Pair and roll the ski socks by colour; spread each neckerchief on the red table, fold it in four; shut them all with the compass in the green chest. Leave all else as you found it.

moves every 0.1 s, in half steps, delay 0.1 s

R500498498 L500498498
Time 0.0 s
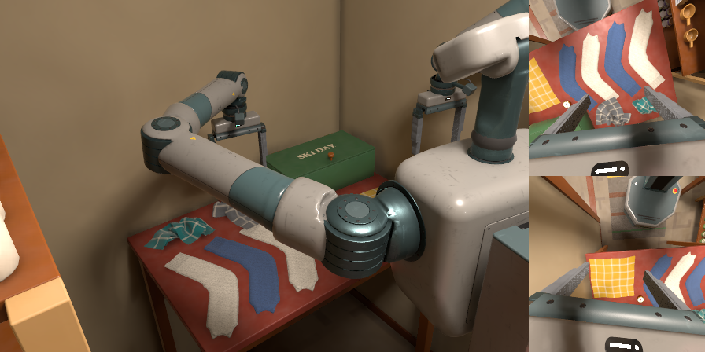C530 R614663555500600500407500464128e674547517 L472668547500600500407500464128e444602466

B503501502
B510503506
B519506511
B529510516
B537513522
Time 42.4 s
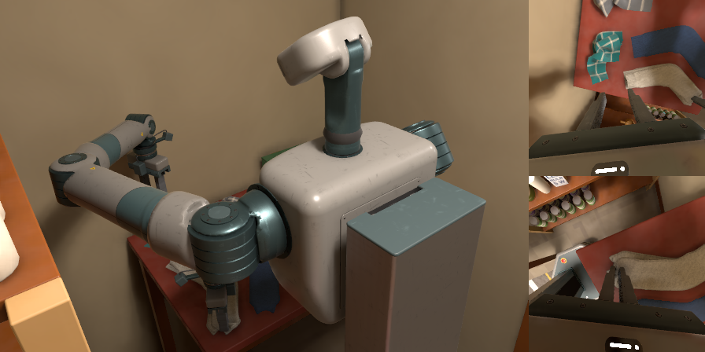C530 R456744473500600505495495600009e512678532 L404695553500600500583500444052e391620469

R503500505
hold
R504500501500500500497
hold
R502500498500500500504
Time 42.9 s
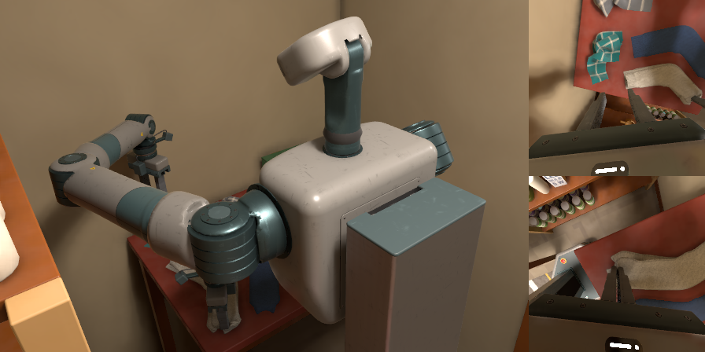C530 R456744474500600505495495600004e513678533 L404695553500600500583500444052e391620469

hold
R502500498500500500495
hold
hold
hold
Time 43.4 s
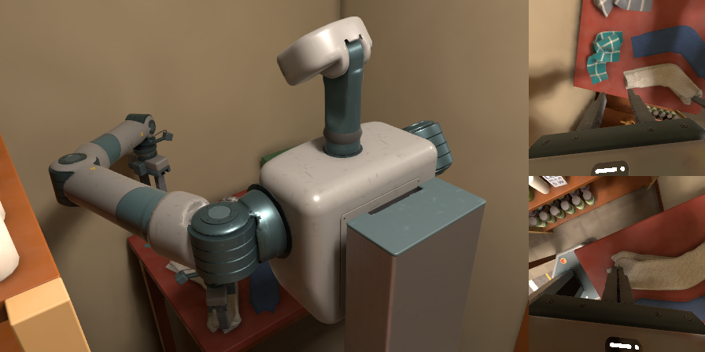C530 R456744474500600505495495600003e513678533 L404695553500600500583500444052e391620469

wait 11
R504494501494500501500
R503486503486500499500
R503476507480500500500
R500470508476500499500
R500466508473500500500
R501466506473500500500
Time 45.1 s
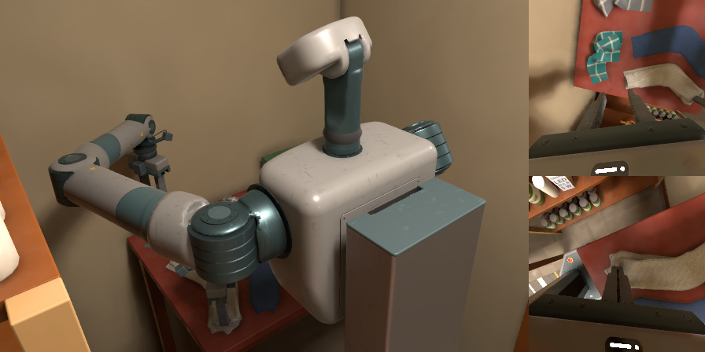C530 R456742475500600498495502600003e516677536 L404695553500600500583500444052e391620469

R503470507476500499500
R503476505480500500500
R503484503
hold
hold
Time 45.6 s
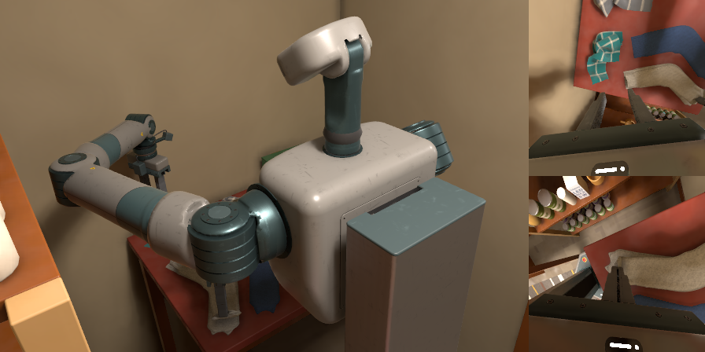C530 R456736476501598480496520598003e522677541 L404695553500600500583500444052e391620469

hold
R501496506488500499500
R501496513476500499500
R502494521466500499500
R503494525460500497500
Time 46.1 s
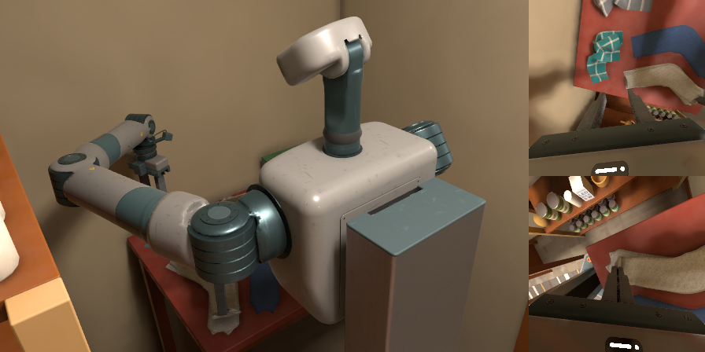C530 R455735478502596473496527596003e524677543 L404695553500600500583500444052e391620469

R500492527457500499500
R500494527455500499500
R500500527457500499500
R501506525457500499500
R500512527459500499500
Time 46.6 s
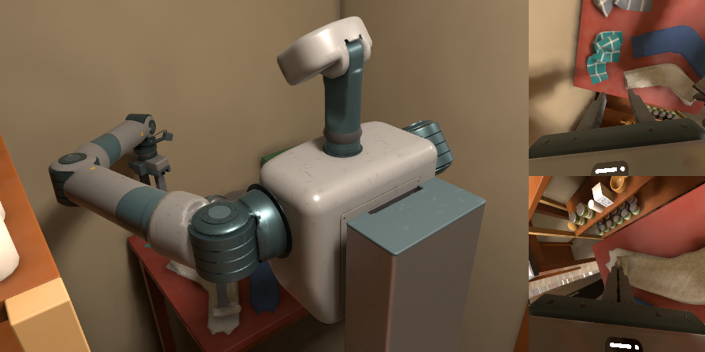C530 R455735483503584445496555583003e533681546 L404695553500600500583500444052e391620469

R501518525459500499500
R502518521463500500500
R502518517469502500500
R502510511482502500500
hold
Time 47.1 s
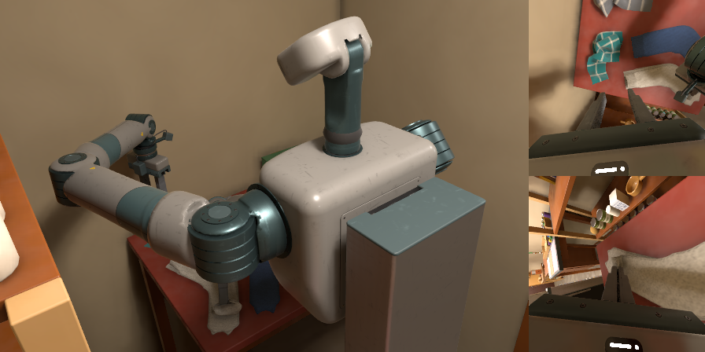C530 R455738488504566425497575566003e537686543 L404695553500600500583500444052e391620469

R502500500
hold
hold
R501500504496500499500
R502500509
R501502513494500501500
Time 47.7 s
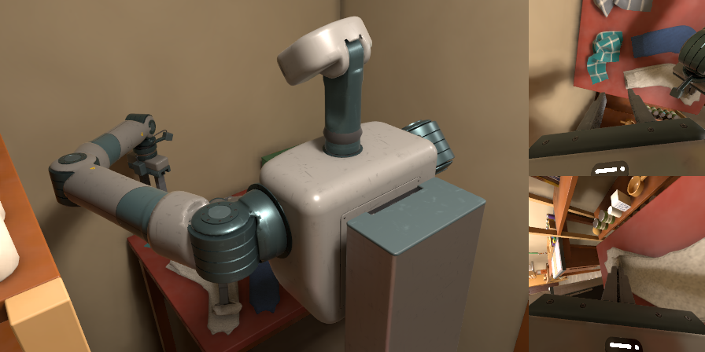C530 R455739489504564423497577564003e538687543 L404695553500600500583500444052e391620469

R501500513494500501510
R502500511496500501507
R501496506498500500507
R502494502
R502490502500500500514
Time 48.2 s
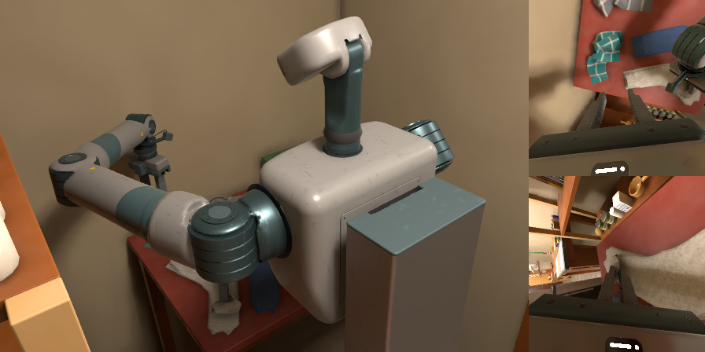C530 R455739491504561421497579561020e537687542 L404695553500600500583500444052e391620469

R501486504504500501500
R503482507506500501504
R502474511512498501500
R501470513516500499503
R501464513522500501500
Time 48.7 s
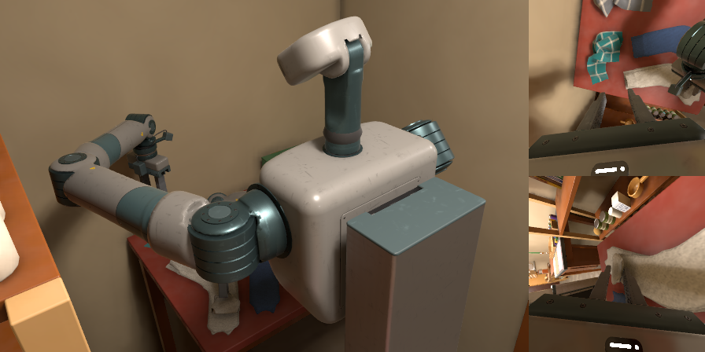C530 R455737492503564423497577564029e538685544 L404695553500600500583500444052e391620469

R501464513524500501503
R502468511526500502500
R502474509528500502503
R502482498531500500500
R502488490533500501503
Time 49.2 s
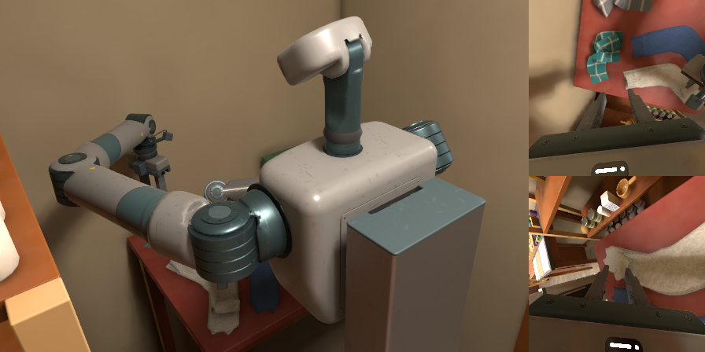C530 R455730495503577437496563577038e537679549 L404695553500600500583500444052e391620469

R503492478534500501500
R503494468538500502503
R503494456543498501500
R505496450545498501503
R506496446547500502500
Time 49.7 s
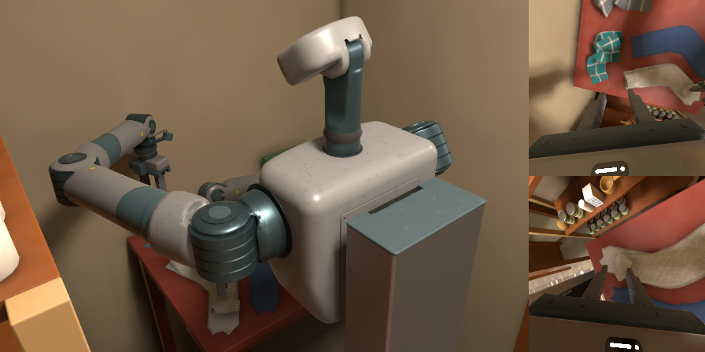C530 R455729490502592460496540591047e532674551 L404695553500600500583500444052e391620469

R504496444545500501500
R504494446542500503500
R503496449540500503503
R503496458534500503500
R504496464528500502500
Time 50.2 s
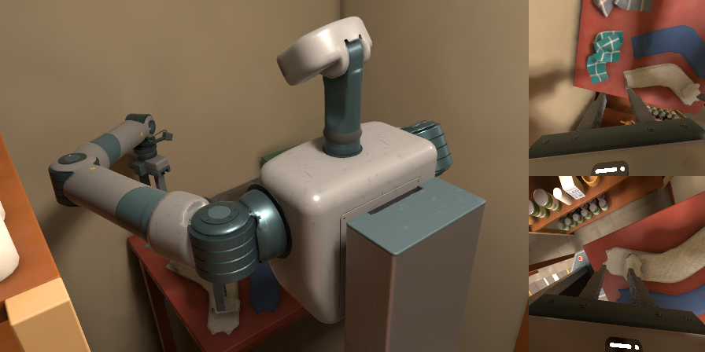C530 R455728479500599490495510599050e518669544 L404695553500600500583500444052e391620469

R505498477518500500500
hold
hold
hold
hold
hold
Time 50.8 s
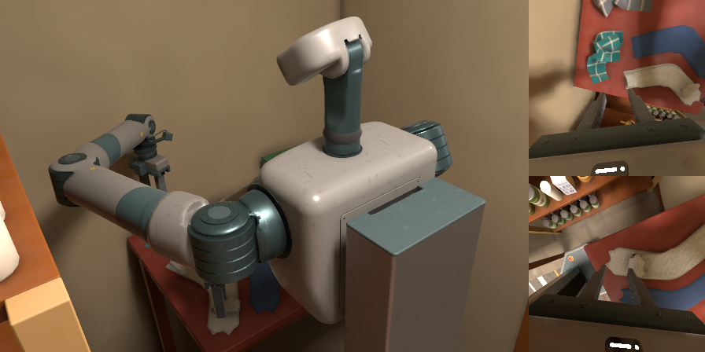C530 R456728475500600500495500600050e510668539 L404695553500600500583500444052e391620469

R501510494
R500522492500500500497
R499536485
R499544484
R499548484
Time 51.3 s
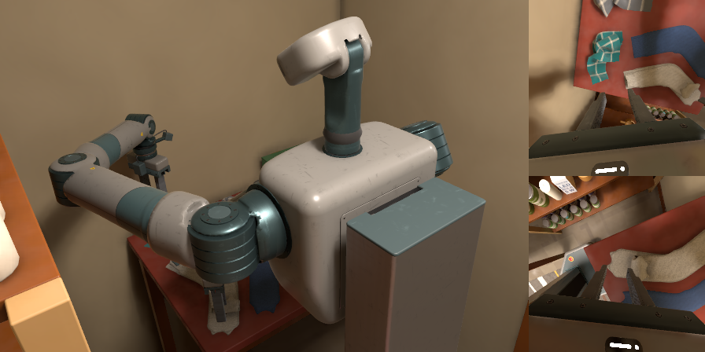C530 R455731474501600500495500600047e510669538 L404695553500600500583500444052e391620469

R501548484500500502497
R501542488
R502538490
R501528494
R501522496
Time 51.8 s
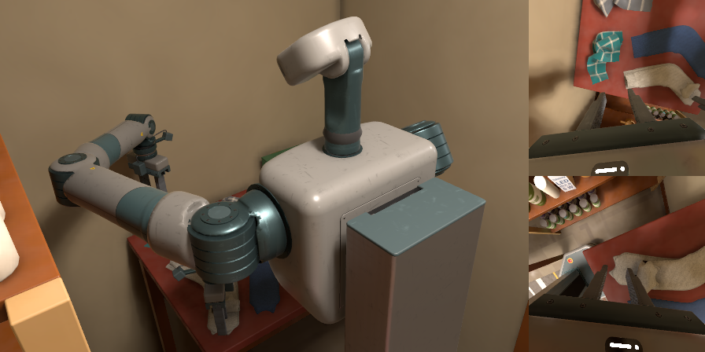C530 R455741471500600500495500600044e511674534 L404695553500600500583500444052e391620469

R502514498
R502510498
hold
hold
hold
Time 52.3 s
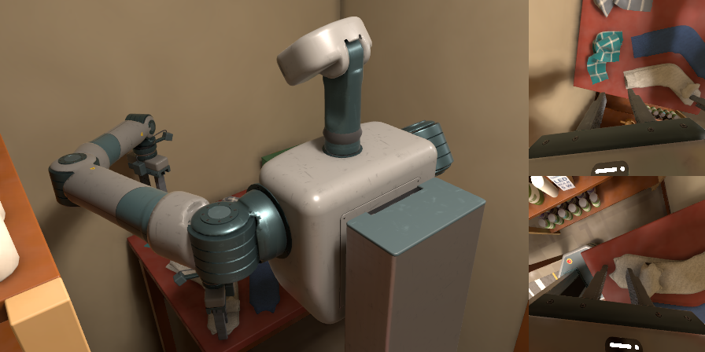C530 R455744471500600500495500600044e512676533 L404695553500600500583500444052e391620469

R501500504500500500496
R502500509500500500492
R501500513
R501498513500500500495
R501498513
R502498509500500500495
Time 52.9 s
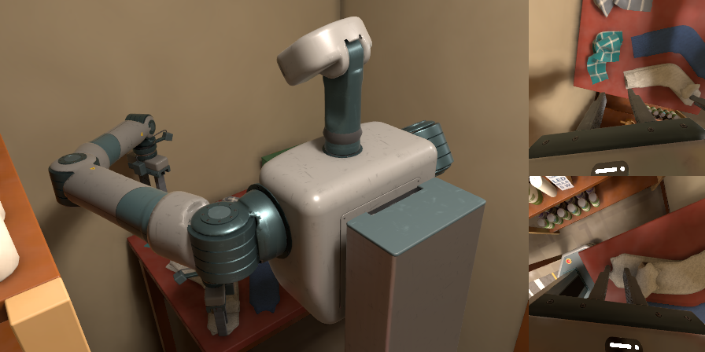C530 R455745472500600500495500600031e512675534 L404695553500600500583500444052e391620469

R502500509
R503500507500500500495
R503500507
R503498507500500500495
R503498507
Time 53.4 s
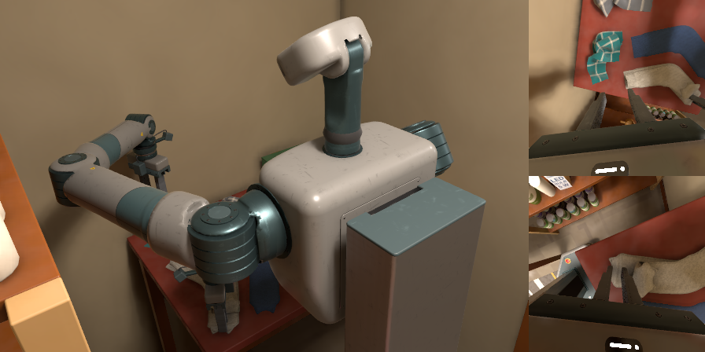C530 R455745474500600500495500600020e513675535 L404695553500600500583500444052e391620469

R503498507500500500495
R503500507
R501500506
hold
hold
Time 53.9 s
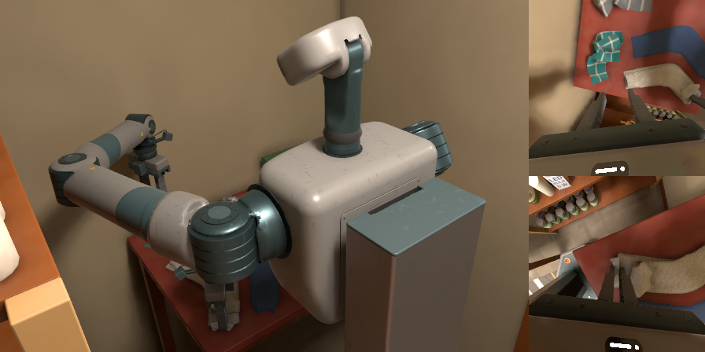C530 R455745475500600500495500600010e513675536 L404695553500600500583500444052e391620469

hold
R504498501500500502497
hold
hold
R502500498500500500500
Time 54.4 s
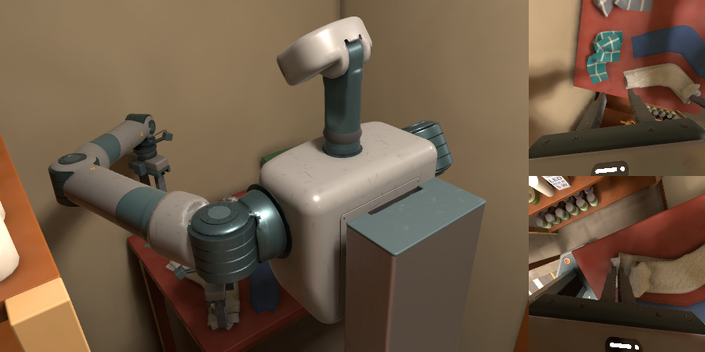C530 R455744476500600500495500600005e514675537 L404695553500600500583500444052e391620469

hold
R502500498500500500495
hold
hold
hold
hold
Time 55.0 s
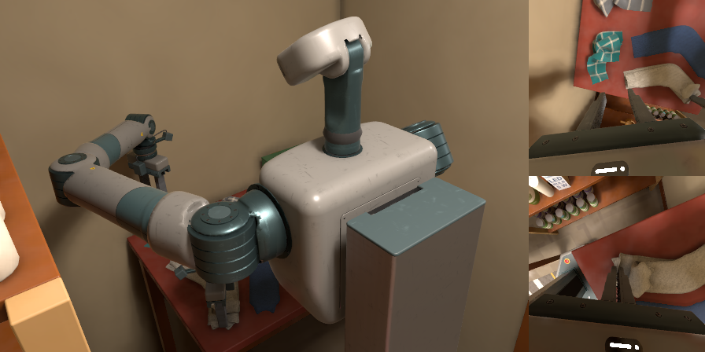C530 R455745476500600500495500600003e514675537 L404695553500600500583500444052e391620469

hold
R502490500494500499500
R502482502488500499500
R501472504482500500500
R503468507478500499500
R503466507474500498500
R503468507472500498500
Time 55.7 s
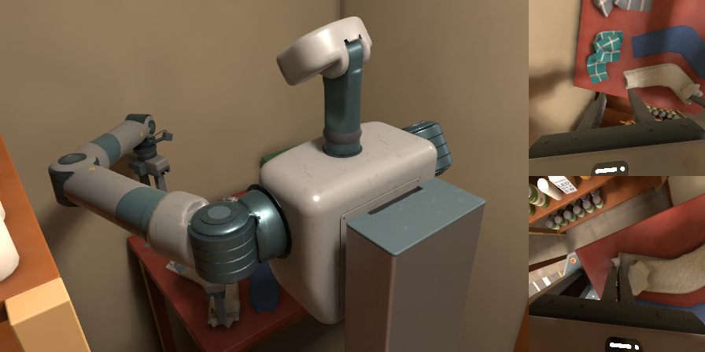C530 R455741476500600492495508600003e517674540 L404695553500600500583500444052e391620469

R502474511469500500500
R501478513466500499500e546514524
R502482519461500500500e553520522 Le505496505
R501484523459500499500
R503486525457500499500
